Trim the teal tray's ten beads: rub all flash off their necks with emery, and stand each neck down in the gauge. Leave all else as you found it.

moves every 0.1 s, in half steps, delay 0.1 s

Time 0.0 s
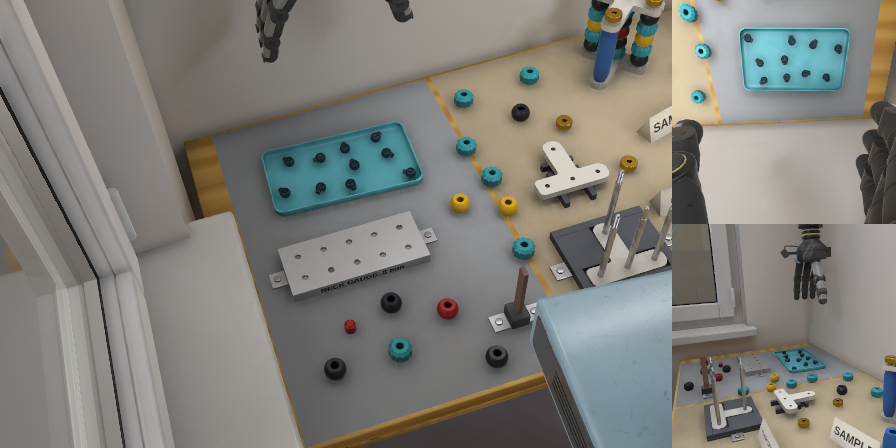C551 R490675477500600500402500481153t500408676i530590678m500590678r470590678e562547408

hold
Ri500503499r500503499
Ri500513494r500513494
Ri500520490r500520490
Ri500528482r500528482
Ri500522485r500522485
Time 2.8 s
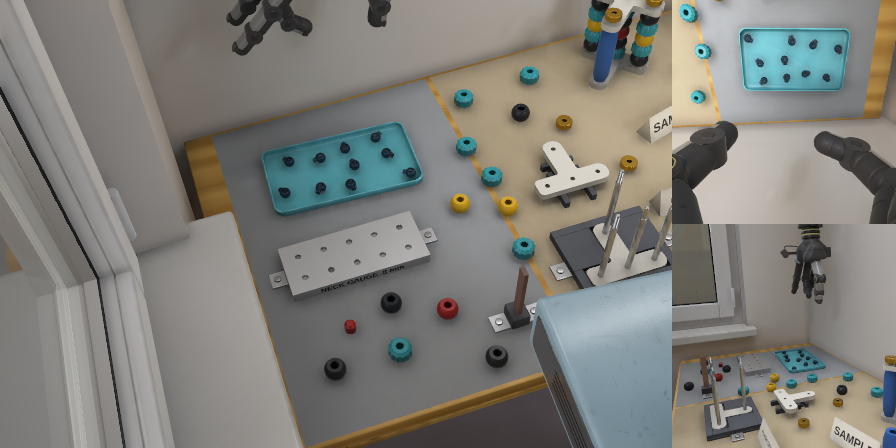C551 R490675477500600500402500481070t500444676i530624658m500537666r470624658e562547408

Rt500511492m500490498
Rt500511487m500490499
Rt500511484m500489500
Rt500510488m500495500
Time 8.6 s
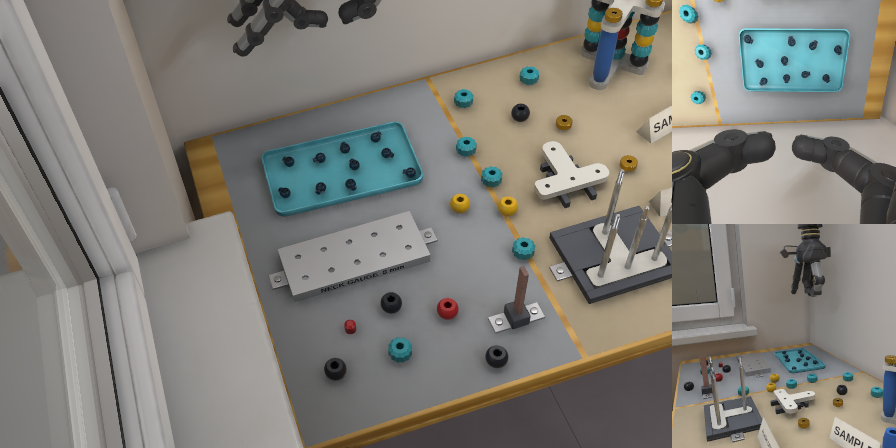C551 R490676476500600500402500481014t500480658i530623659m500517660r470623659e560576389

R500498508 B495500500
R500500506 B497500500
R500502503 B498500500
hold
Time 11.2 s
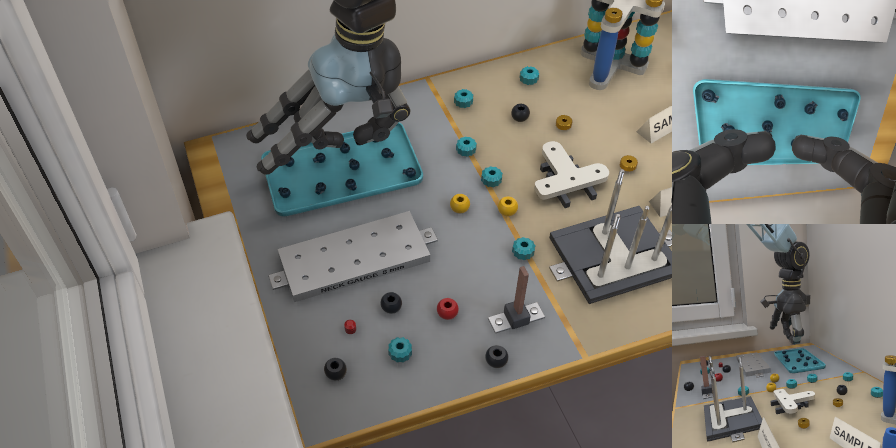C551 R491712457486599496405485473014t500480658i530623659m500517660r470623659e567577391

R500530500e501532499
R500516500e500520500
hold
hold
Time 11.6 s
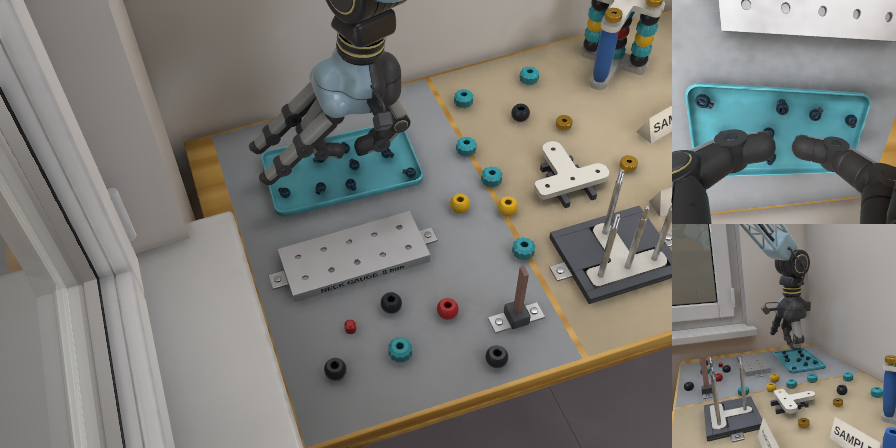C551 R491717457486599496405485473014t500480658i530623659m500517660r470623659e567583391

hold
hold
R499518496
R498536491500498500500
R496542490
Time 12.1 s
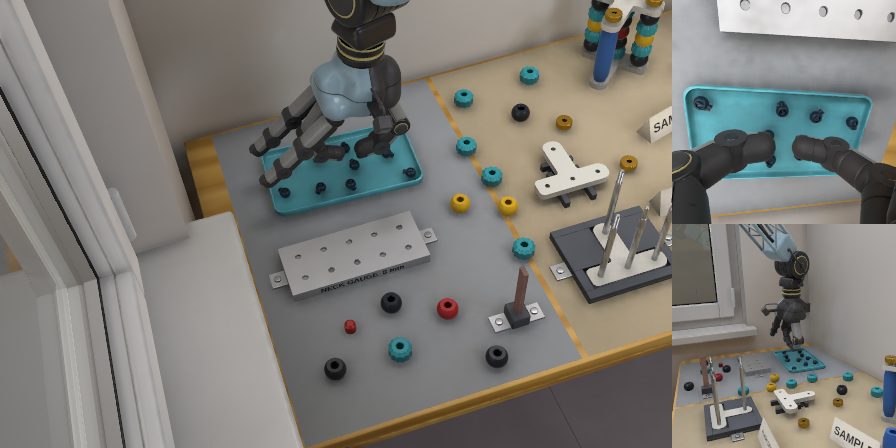C551 R491720456486599495405485472014t500480658i530623659m500517660r470623659e567583391

R496532490
R499516493
hold
hold
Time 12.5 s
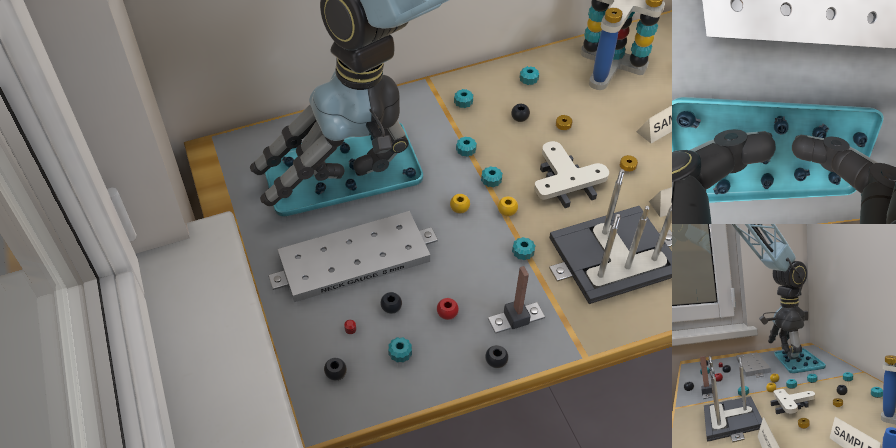C551 R491725455486599495405485472014t500480658i530623659m500517660r470623659e565586393

hold
R500508494
R502518490
R503522492
R502516496
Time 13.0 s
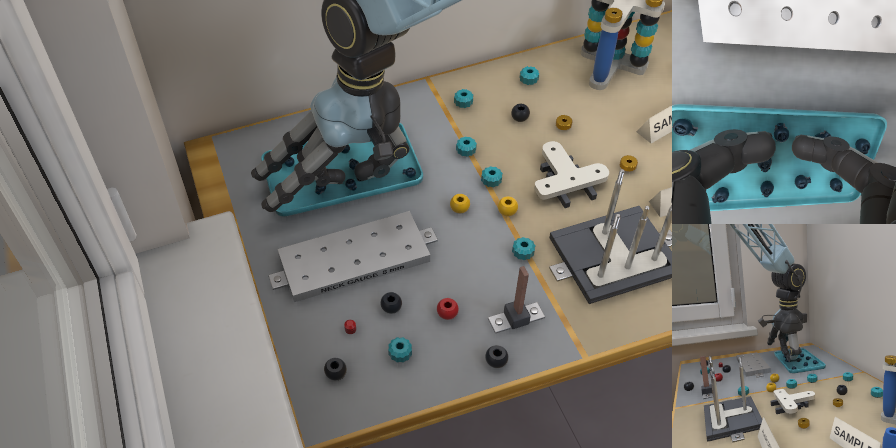C551 R491728453486599495405485472014t500480658i530623659m500517660r470623659e565586393

R500508500
R500502500
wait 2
Rt500503500i500502498m500497500r500502498
Rt500505500m500496500
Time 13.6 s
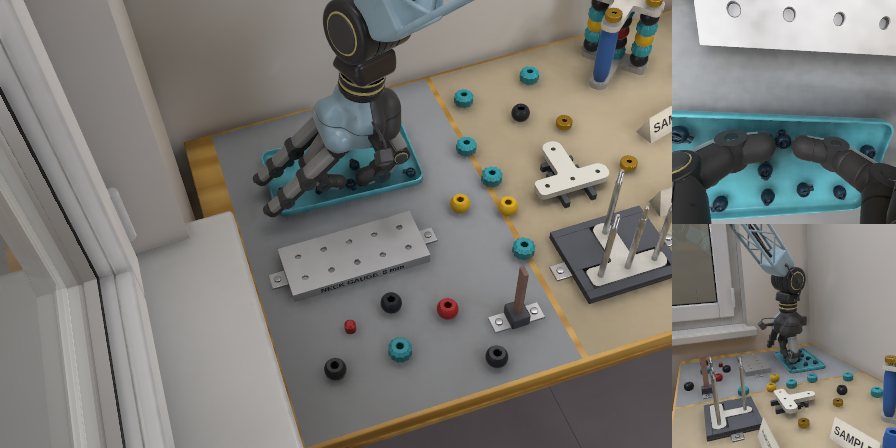C551 R491729453486599495405485472014t500480658i530623659m500517660r470623659e564587394

hold
Rt500504500m500496500
Rt500499500m500499500
Rt500500498i500500499m500497498r500500499
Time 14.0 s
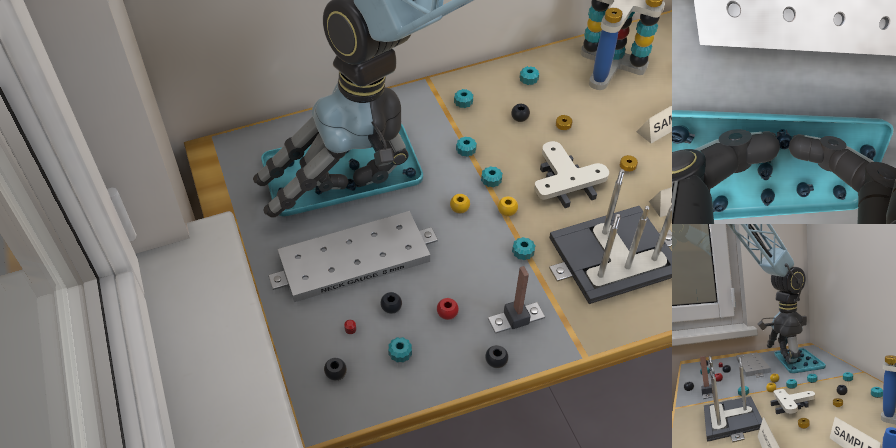C551 R491729453486599495405485472008t500484658i530622660m500515660r470622660e564587394

Rt500500498i500498502r500498502
Rt500502499i500497502m500496499r500497502
R500494500i500499501m500497499r500499501
R500484500i500499500r500499500
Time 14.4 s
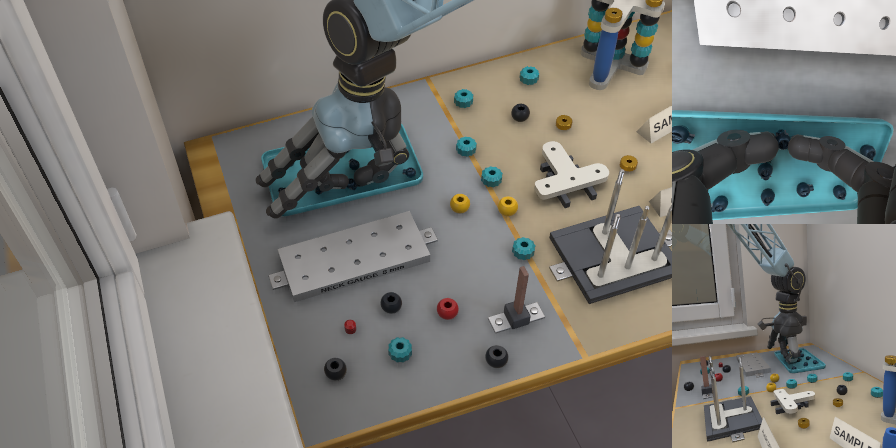C551 R491729453486599495405485472008t500483658i530618663m500514660r470618663e564587394

R500478500i500501499r500501499
R500478500
R500484500i500496503r500496503
R500490500
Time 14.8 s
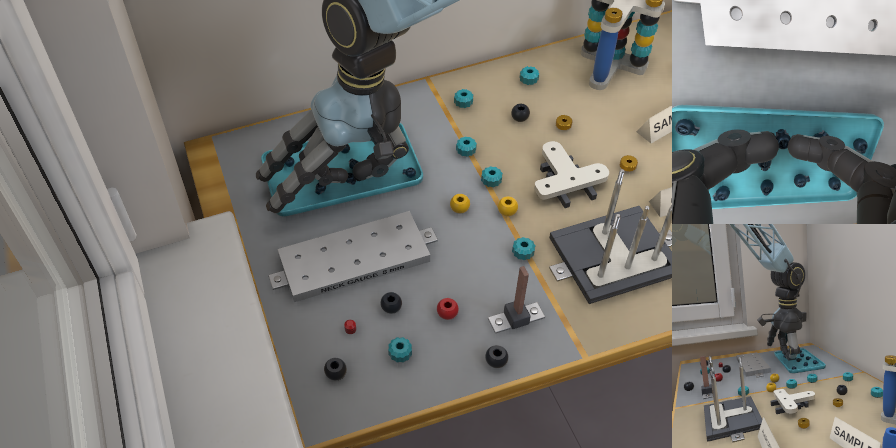C551 R491725453486599496405485472008t500483658i530617664m500514660r470617664e565585392

hold
hold
hold
hold
Re519506515
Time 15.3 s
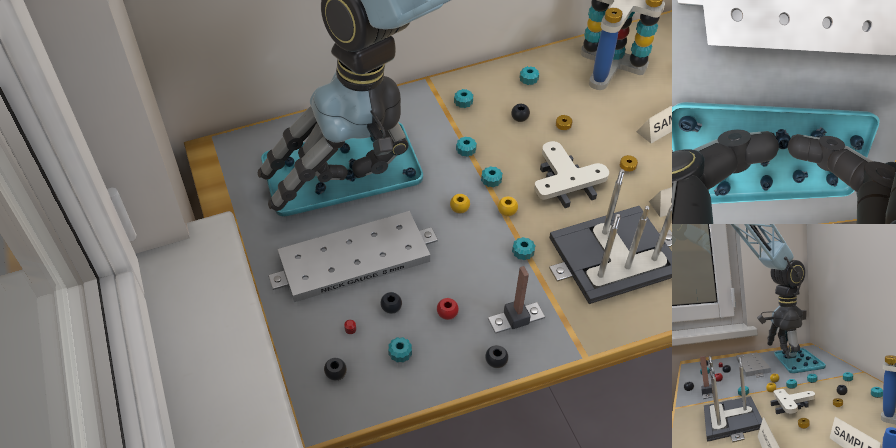C551 R491724453486599495405485472008t500483658i530612667m500514660r470612667e565585392

Re534512526
Re538514527
Re538516527
Re538518527
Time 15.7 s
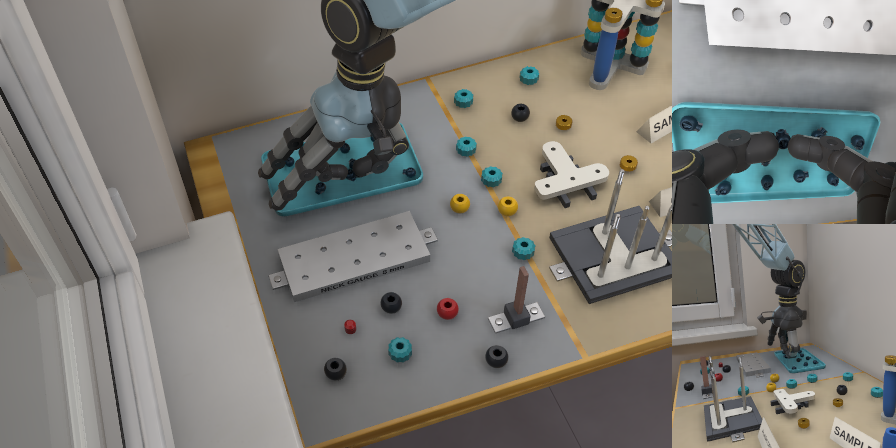C551 R491724453486599496405485472008t500483658i530612667m500514660r470612667e573587397

Re538520527
Re538522527
Re538524527
Re538526527
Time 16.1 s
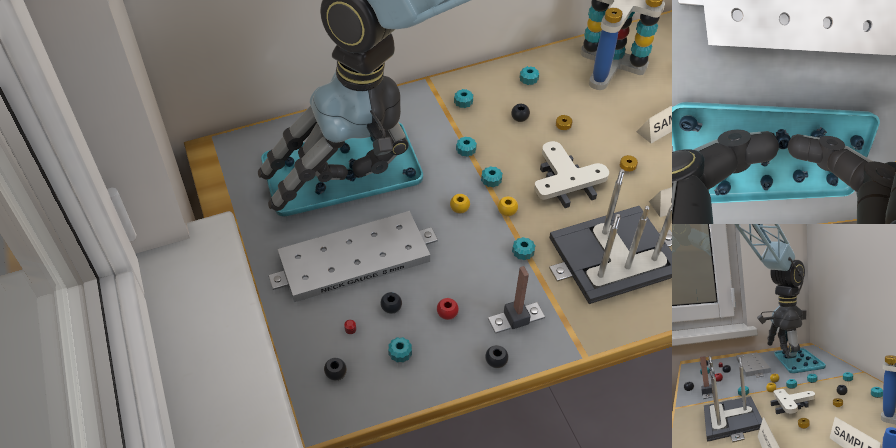C551 R491724453486599496405485472008t500483658i530612667m500514660r470612667e581592403

Re538528527
Re537530526
Re538534527
Re538532525
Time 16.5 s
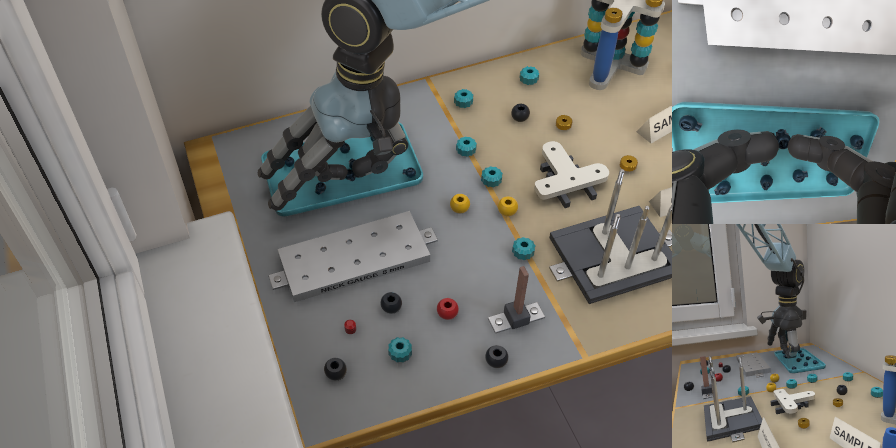C551 R491724453486599496405485472008t500483658i530612667m500514660r470612667e589598409

R501490486510510502500e532494503
R500474465524520505500e524448476
R501466450531526504500e505422455
R500470452530526503500e483420445
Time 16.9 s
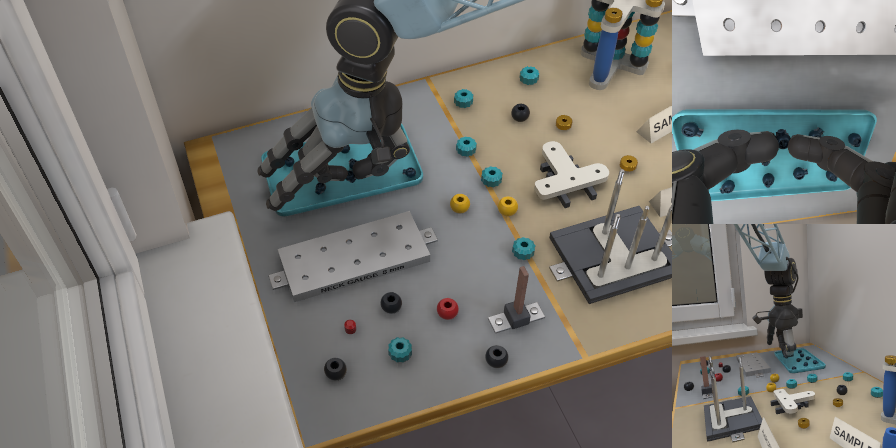C551 R491721449484598508403486480008t500483658i530612667m500514660r470612667e594590405

R498476456528526501500e457418434
R501474456530526500500e436416420
R501480456528526499500e424426415
R501498459527520497500
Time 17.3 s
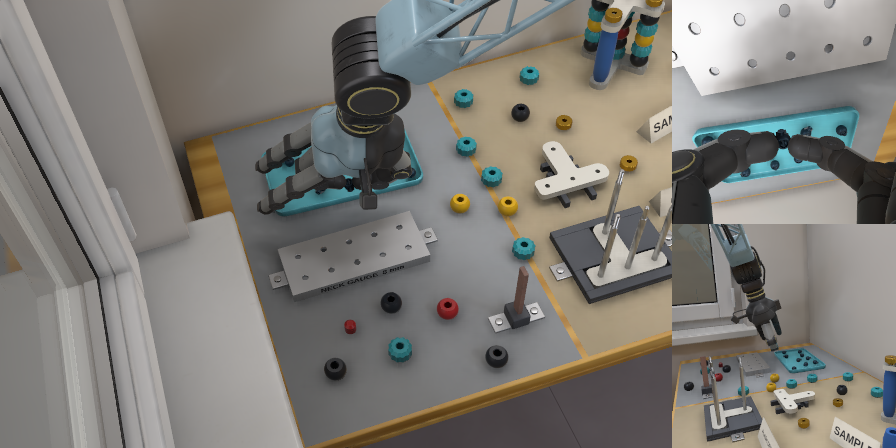C551 R491716440487594532401487496008t500483658i530612667m500514660r470612667e582573389

R501514459527516497500
R501520459529516496500
R499522460527514497500
R499532469523508498500e431512471
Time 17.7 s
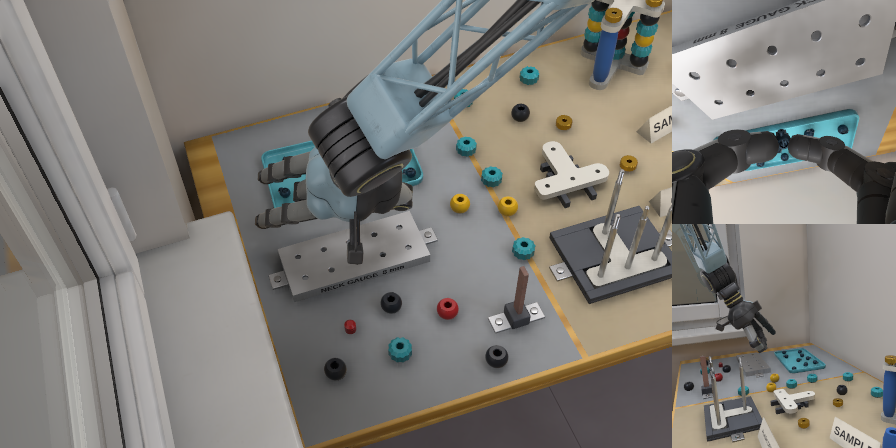C551 R491718432493586551401489506008t500483658i530612667m500514660r470612667e565569378

R502540479516504497500e441520486
R501528489509502498500
hold
R503500500
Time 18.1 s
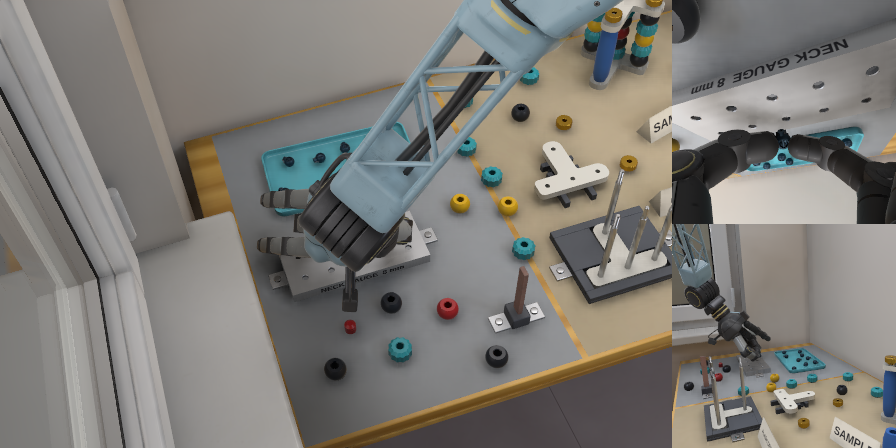C551 R491724428496581559401489508008t500483658i530612667m500514660r470612667e558572376

hold
hold
hold
R497502500500506500500
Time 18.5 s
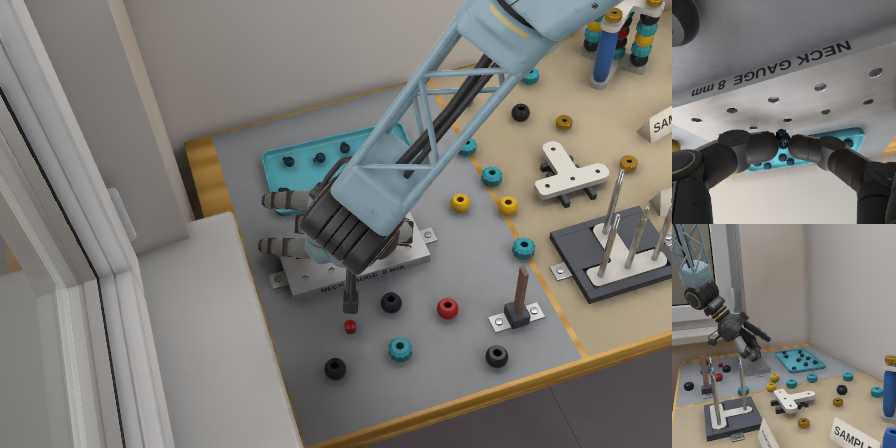C551 R491724428496580559401489508008t500483658i530612667m500514660r470612667e558572376

R497504500500510500500
R496506498501512499500
R499506499503512500500
R497506500503514500500
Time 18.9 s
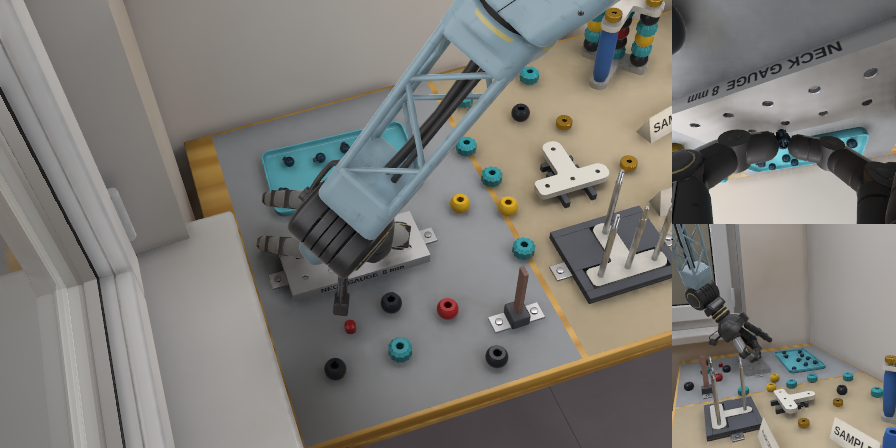C551 R491725428500580560402489514008t500483658i530612667m500514660r470612667e555574376

R497506500503514500500
R496506498501512499500
R497504500501510499500
R499502501
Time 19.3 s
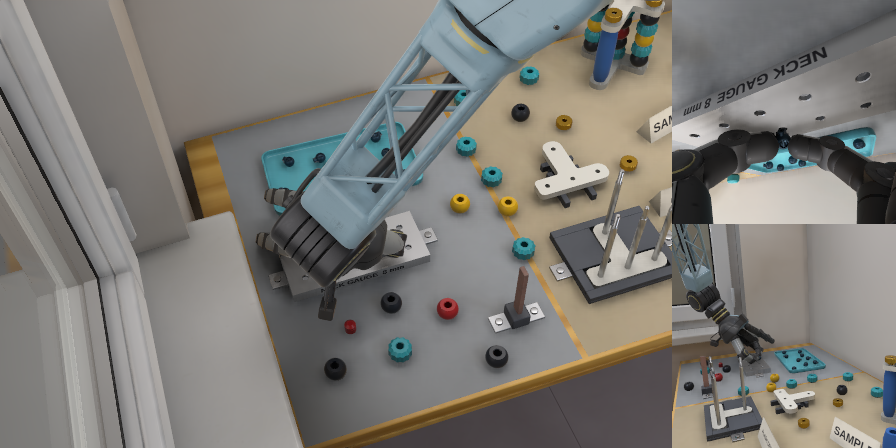C551 R490727428507579561404489525008t500483658i530612667m500514660r470612667e551577377

R500500500500504500500
hold
R500500500500500500500
Rt500502499m500498499
R501500499t500501500m500499500
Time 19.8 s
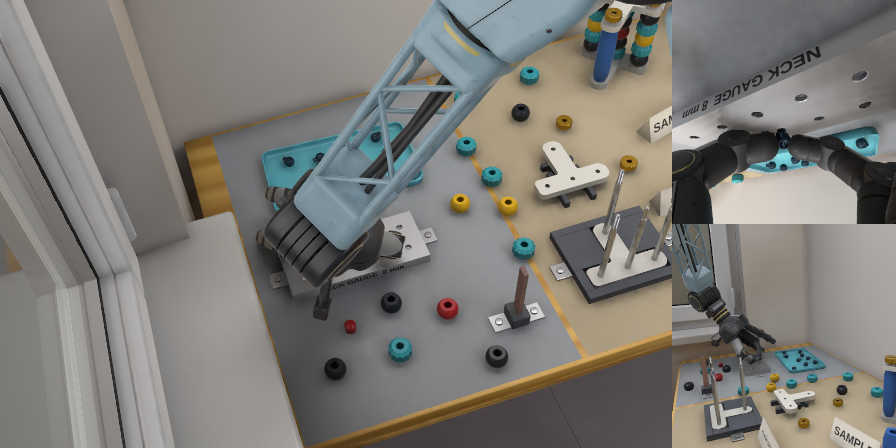C551 R490727428508579561404489526008t500483658i530612667m500514660r470612667e551577377

Rt500499500m500501500
hold
R500500500t500498500m500502500
Rt500497500i500503498m500503500r500503498
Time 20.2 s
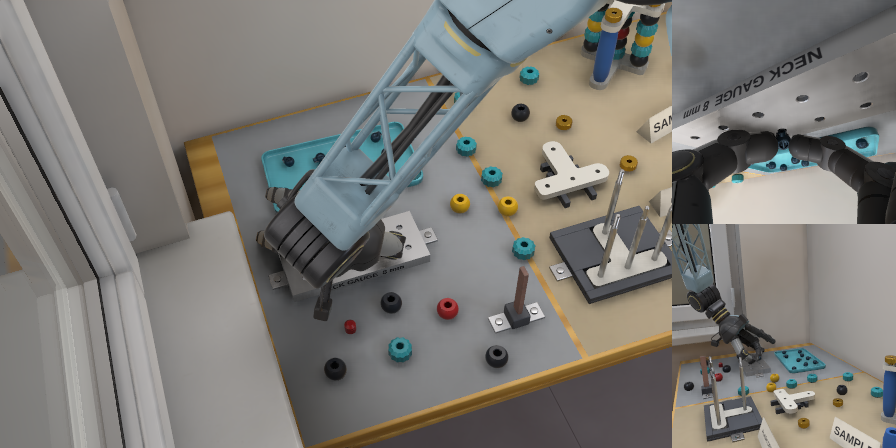C551 R490727428508579561404489526009t500482658i530612667m500514660r470612667e551577377

Rt500498500i500505496r500505496
Ri500505496r500505496
Rt500499500
hold
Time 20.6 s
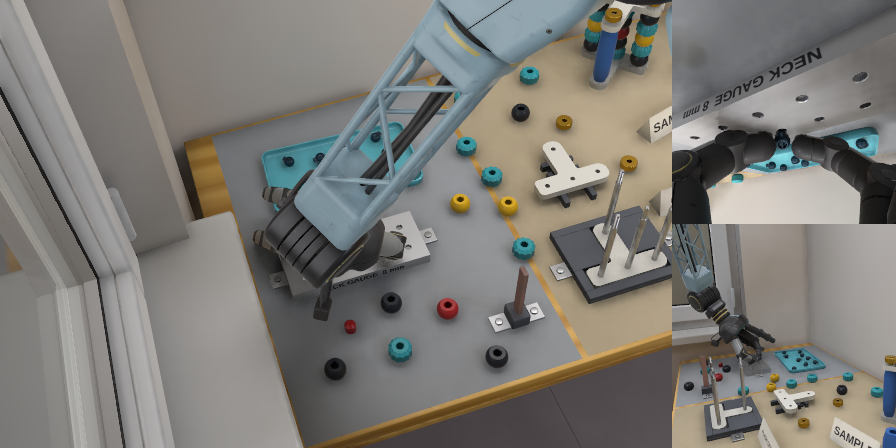C551 R490727428508579561404489526014t500480658i530617663m500517660r470617663e551577377

R500500500499500501500
R501498501484496506500
R503498503468494510500
R504498507463492512500i500501499r500501499e567482526
R500496506461490514500i500504497r500504497e561486523
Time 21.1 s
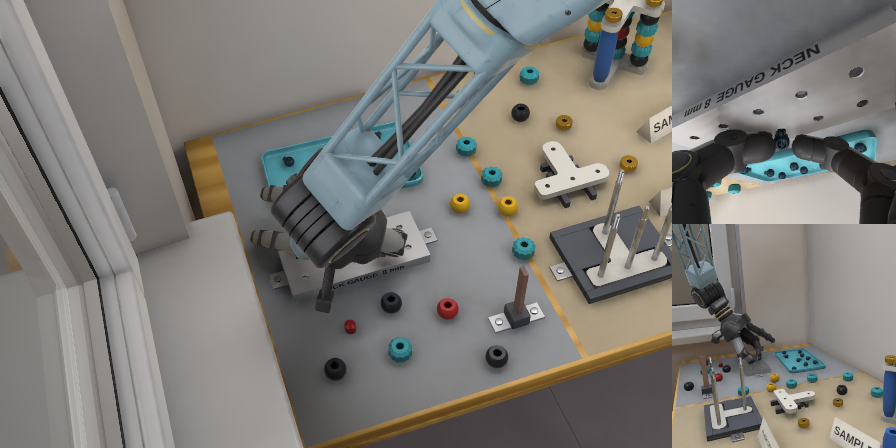C551 R490727428502587549404489525014t500480658i530618663m500517660r470618663e560575380

R498494504460490515500i500505496r500505496e564494529
R503496506460492515500i500505496r500505496e571508546
R502498509458492513500e582526564
R501498507458490513500i500502498r500502498e587542572
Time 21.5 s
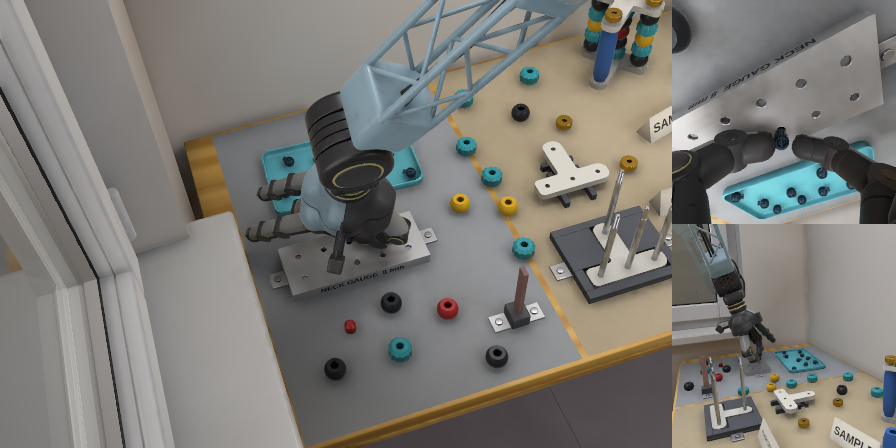C551 R490726428491597523403486522014t500480658i530623659m500517660r470623659e574576389

R501498507457490515500e587556575
R502498509455490513500i500501499r500501499e580566573
R502498509450488513500e574584576
R504500507444486516500e561598574
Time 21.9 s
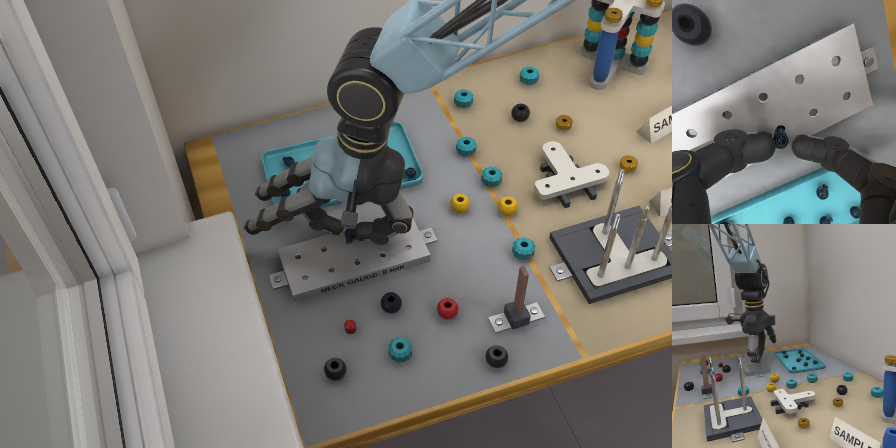C551 R490726429482598492403484519014t500480658i530624657m500517660r470624657e589589403

R503502506447488516500e545598565
R501502504458490513500
R499500501473494509500
hold
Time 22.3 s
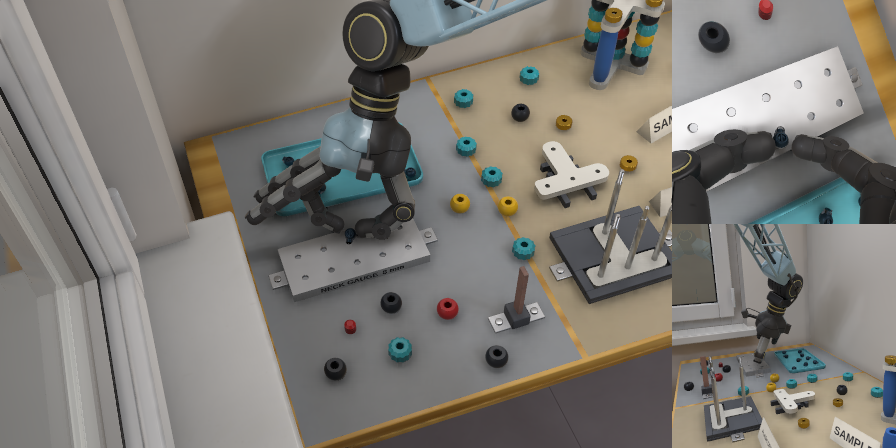C551 R490726429475588459403480516014t500480658i530625657m500517660r470625657e596606414

R500500500
hold
hold
hold
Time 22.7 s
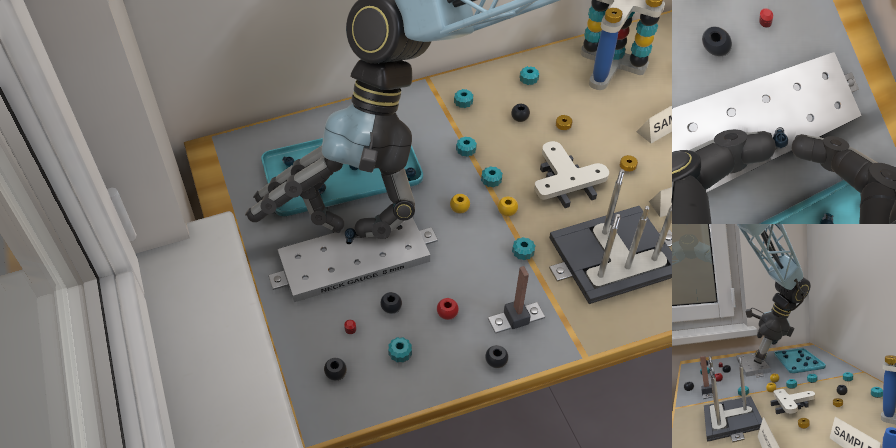C551 R490726429475586456403480517014t500480658i530625657m500517660r470625657e597607414

R501500499500506500500
R501502499500512500500
R501502499501514499500
R501500499501512499500
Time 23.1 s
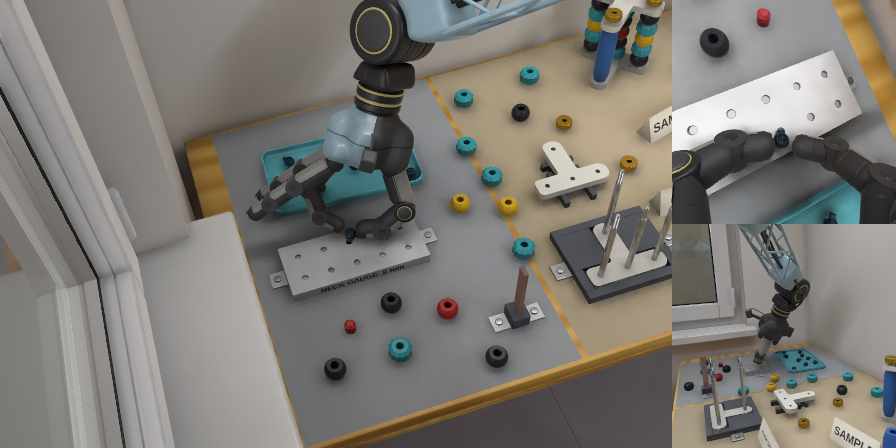C551 R490726429472586457404480522014t500480658i530625657m500517660r470625657e598605414

R500500500500508500500
hold
hold
hold
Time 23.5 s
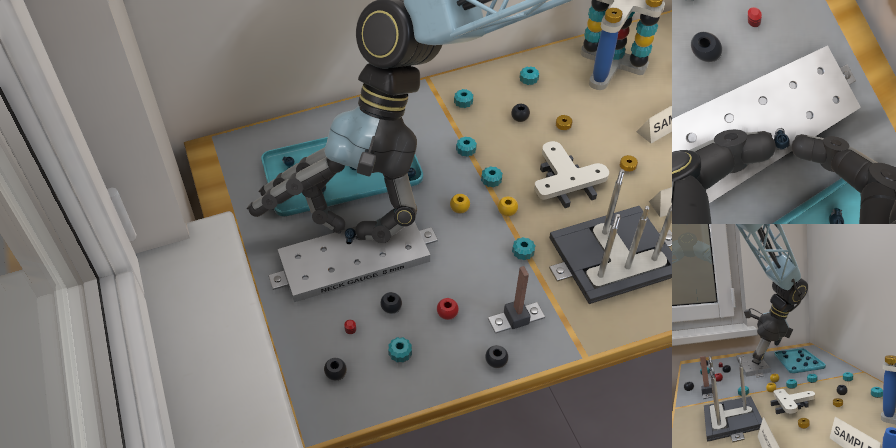C551 R490726429471586459406481527014t500480658i530625657m500517660r470625657e598604413

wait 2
R501500499
R503500500501502499500
hold
R500500500500500500500
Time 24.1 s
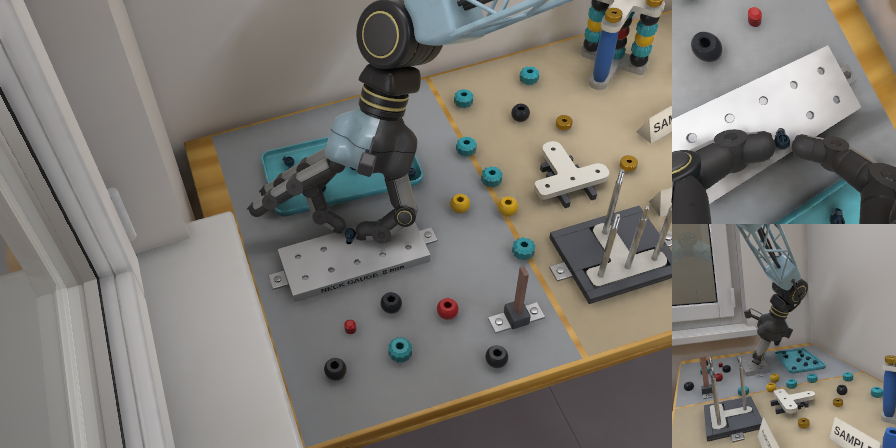C551 R491726429471587459406481527014t500480658i530625657m500517660r470625657e598604413

hold
hold
hold
Rt500504500m500496500
Rt500505500m500495500
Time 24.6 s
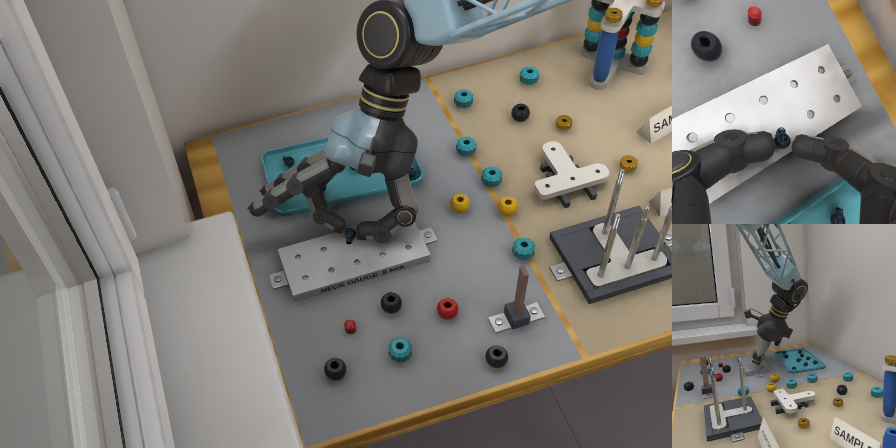C551 R491726429471587459406481527013t500480658i530625657m500517660r470625657e598604413

Rt500505500m500495500
Rt500504500m500495500
Rt500500499m500497498
Rt500502498i500495504m500494497r500495504
